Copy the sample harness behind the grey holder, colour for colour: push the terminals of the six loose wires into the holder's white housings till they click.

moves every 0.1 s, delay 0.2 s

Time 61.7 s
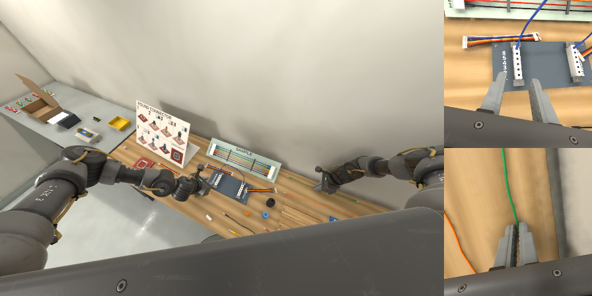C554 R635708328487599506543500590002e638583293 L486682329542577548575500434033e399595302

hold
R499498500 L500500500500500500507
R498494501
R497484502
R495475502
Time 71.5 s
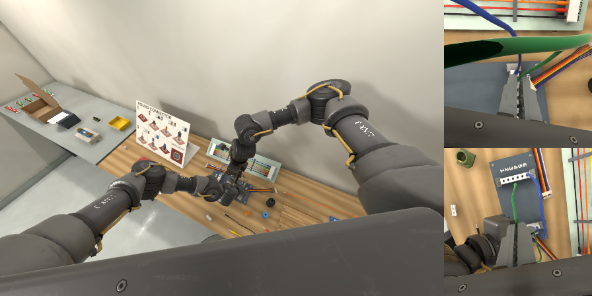C554 R512661330487599506544500590002e575566337 L528695328542577548575500434005e439611299

L499513499
L499514498e506504496
L499514498e506503497
hold
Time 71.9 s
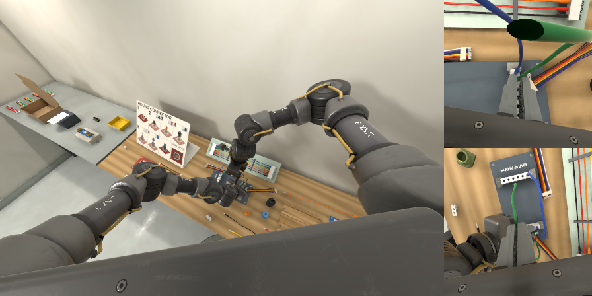C554 R512661330487599506544500590002e575567337 L528698328543576549575500434005e440613299

L499506499
L500502499
L500501499
L500501499499500501500
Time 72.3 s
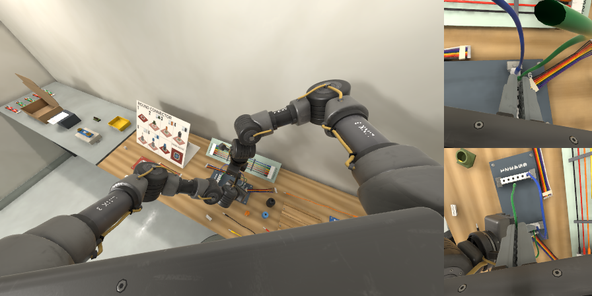C554 R512662330487599506544500590002e575567337 L528698328543576549575500434005e441613298

R500499500
hold
hold
L500501499500500500515
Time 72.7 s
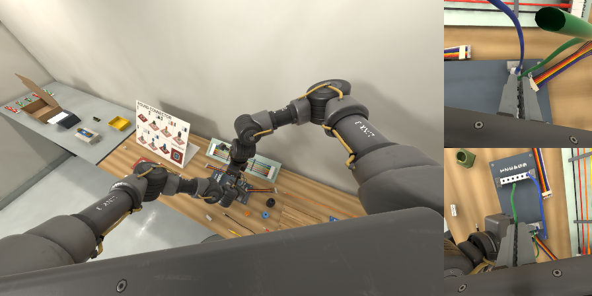C554 R512661330487599506544500590002e575566337 L528698328542576549575500434005e440613298

hold
hold
hold
R500500500
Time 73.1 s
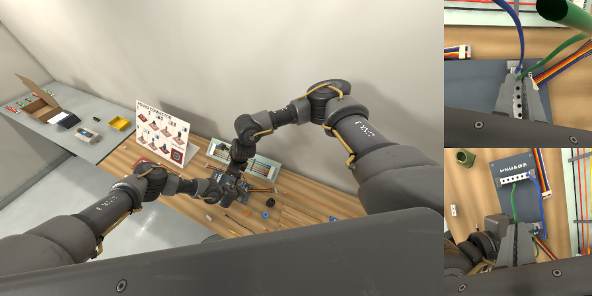C554 R512661330487599506544500590002e575566337 L528698327542576549575500434020e440613298

L497497496
L493494490500500501500
L481489486501500503500
L468486485502500504513e472491508
L456487495503500506500e466486510
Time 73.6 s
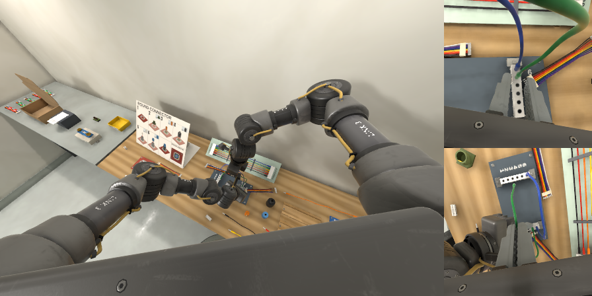C554 R512661330487599506544500590002e575566337 L526697325542577549575501434020e437612298

L450491507503500507500e466484510
L449495519503500508500e467483509
L451496524504500508500e470483508
L461497523503500506500e477485506
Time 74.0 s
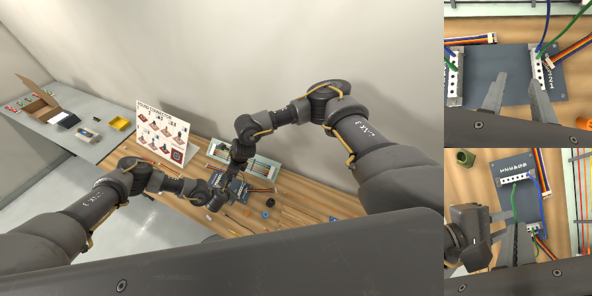C554 R512661330487599506544500590002e575567337 L510692324536578552575509434033e424606303

L475498520502500504500
L488499512
L496500505
L499500501
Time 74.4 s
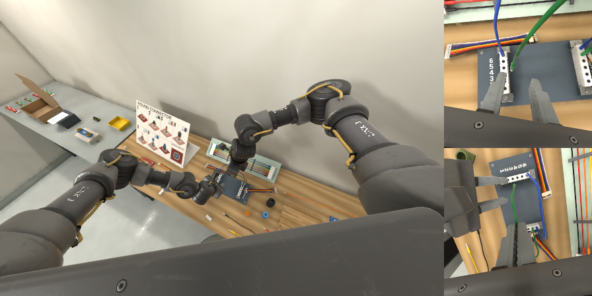C554 R512661330487599506544500590002e575566337 L496691333530578554574517435033e417602304

hold
hold
L503500503500500500489
L505499506499500499500
L508499507
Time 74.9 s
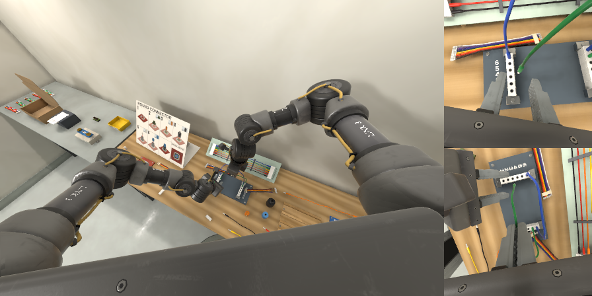C554 R512661330487599506544500590002e575566337 L495691333530578555574517435033e417602304

L507499506
L505499504
L502499502
hold
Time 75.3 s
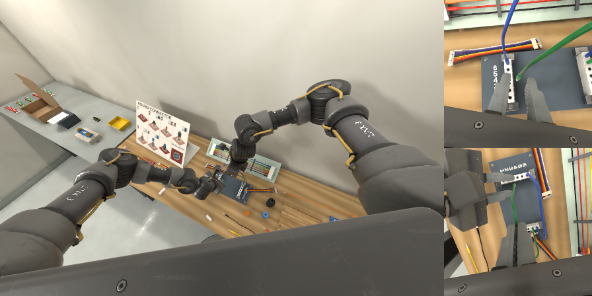C554 R512661330487599506544500590002e575566337 L498691336530579554574516435022e419602305

L500500500500500500478
hold
hold
hold
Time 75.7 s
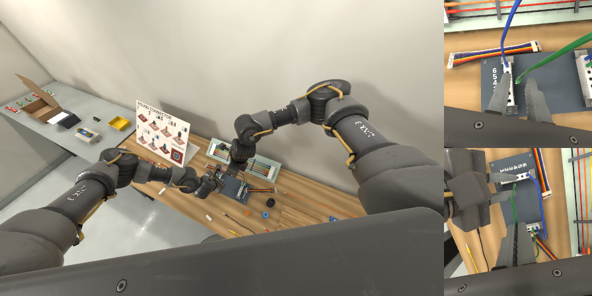C554 R512661330487599506544500590002e575566337 L498691337530579554574516435012e419602305

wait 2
R500500500 L500500500500500499500
R500504504 L499501502499500497500
R500508508e498501500 L497502506498500495500
R500514513 L496502511497500493500
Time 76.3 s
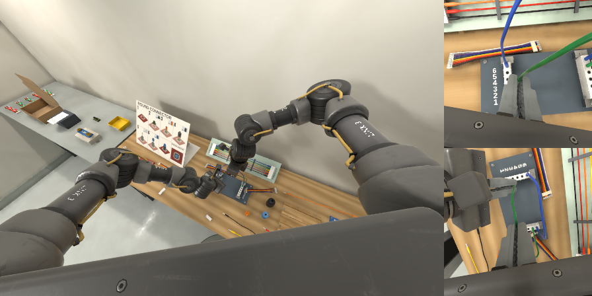C554 R512661330487599506544500590002e575567337 L498691336531578554574515435005e418602304

R500517517 L495503514496500491500
R500516516 L495503513496500491500
R500512512 L496503509497500493500e493498499
R500506506
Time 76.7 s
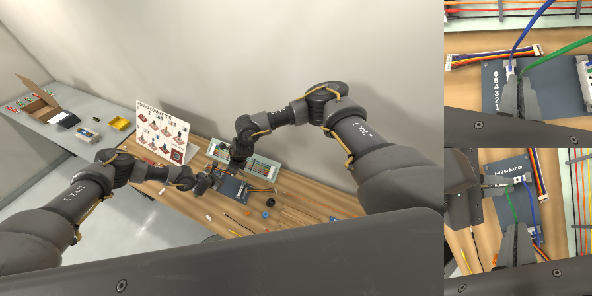C554 R512667335487599506544500590002e575569336 L497692341539577550575505434005e414602304

L499500502
hold
L500499500
hold
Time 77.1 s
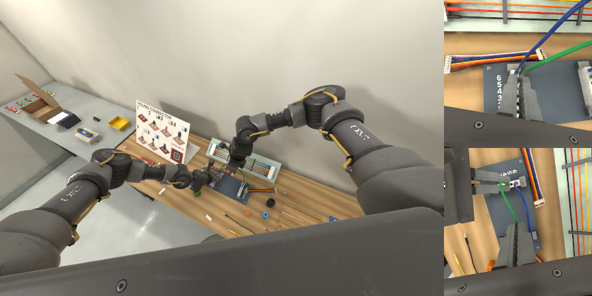C554 R512669338487599506544500590002e574570336 L496693343542576549575500434005e414601304

L500501500
R500500500 L502504502
L503506502
L502505502
L501504501
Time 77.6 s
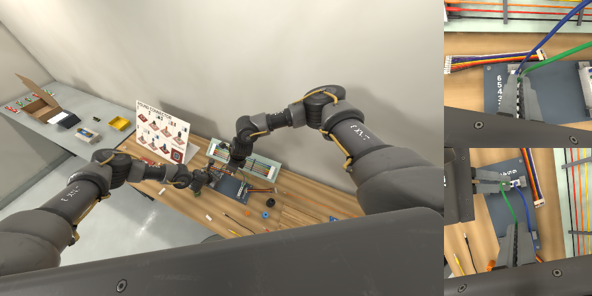C554 R512669338487599506544500590002e574570336 L497693343542576549575500434005e415602304

L500504500
hold
hold
L500501499499500500500
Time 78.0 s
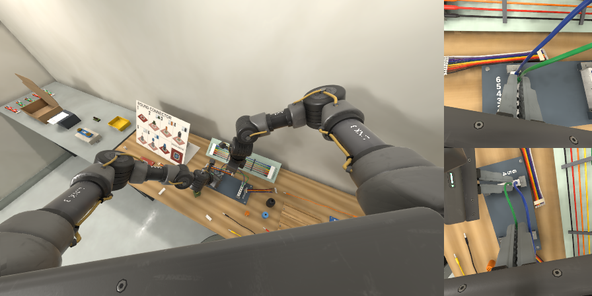C554 R512669338487599506544500590002e574570336 L497695343542576549575500434005e416603303

hold
hold
L500505499
L500510499
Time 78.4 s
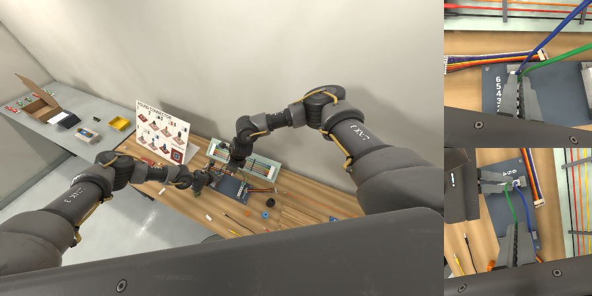C554 R512669338487599506544500590002e574570336 L497695343542576549575500434005e416603303

L499513499
L499513498
L499512498
hold
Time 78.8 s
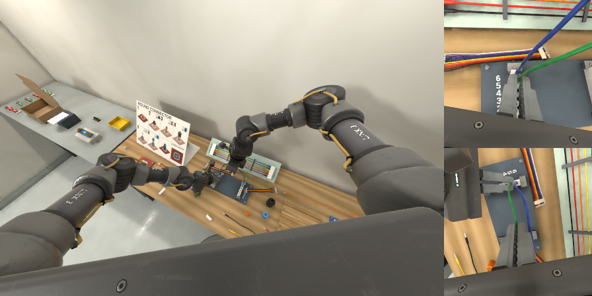C554 R512669338487599506544500590002e574570336 L497698344543576549575500434005e416606302

L499506499
L500502499
hold
L500501499
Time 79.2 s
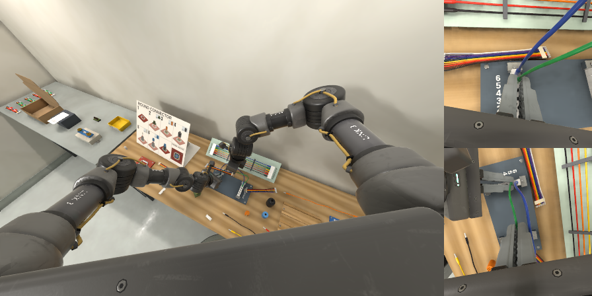C554 R512669338487599506544500590002e574570336 L497698343543576549575500434005e416606302

hold
hold
hold
R500500500500500500518 L500501499500500500515
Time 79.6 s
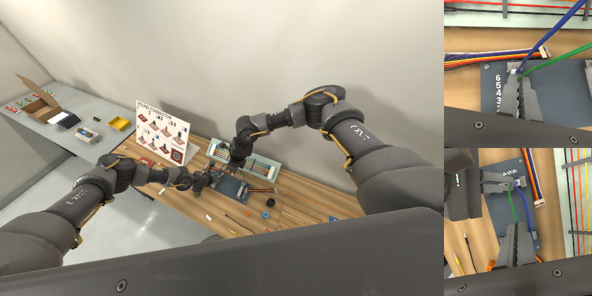C554 R512669338487599506544500590002e574570336 L497698343542576549575500434005e416605302

hold
hold
L500501500
hold
hold
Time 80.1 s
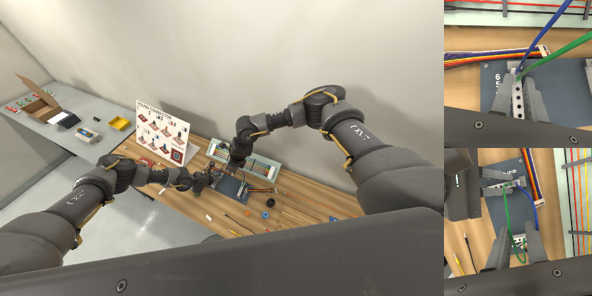C554 R512669338487599506544500590020e574570336 L497698343542576549575500434020e416606302

R500497500 L498498498e499496503
R500492499 L495495493
R502486494 L488488488500498500500
R506482486500498500500 L479479482500495500500
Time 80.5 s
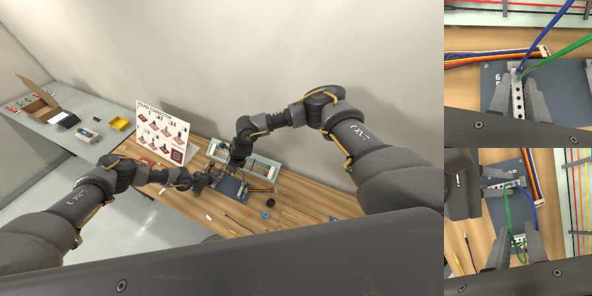C554 R512669337487599506544500590020e574569336 L496698343543576549575500434020e415604302

R511484474500496500509 L467472483500491500510
R515490461500494500500 L457469488500487500500e458483494
R520499451500492500500 L448473499500484500500e458482492
R523508447500491500500 L443480509500482500500e460484490
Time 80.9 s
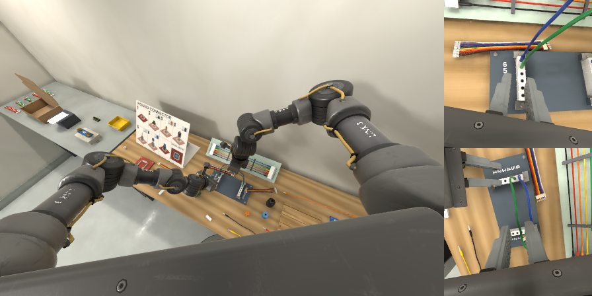C554 R515663331487599506541500591020e579567336 L487689337538576552581500441030e402600300

R523518447499491500500 L441489517500482500500e464488487
R522526449499492500500 L445494519500483500500e470490488
R520530454500492500500 L455497518500487500500
R518531459500492499500 L468499512500491500500
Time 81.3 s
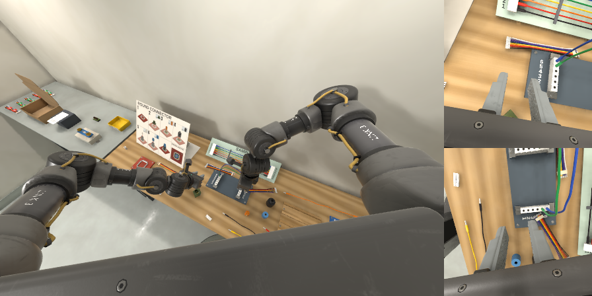C554 R523666311486599504530500595029e583574334 L465682340525576559592500461030e388595296

R514525469500494500500 L482499507500495501500
R510518479500496500500
R506510488500498500500e503509495
hold
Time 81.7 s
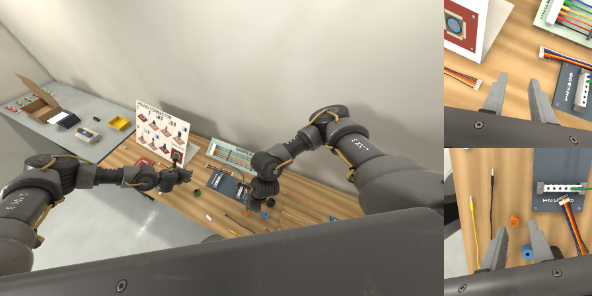C554 R530677296486599503521500598029e587586329 L454681345518577562596500472030e384593294

hold
R500500500
hold
B499500499
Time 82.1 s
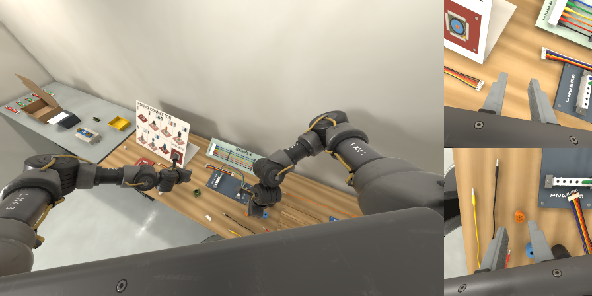C554 R531679294486599503520500598029e586587328 L454682345518577562596500472030e384593294

B493500490
B481500473
L501499499 B467501453
L503497496 B457502440
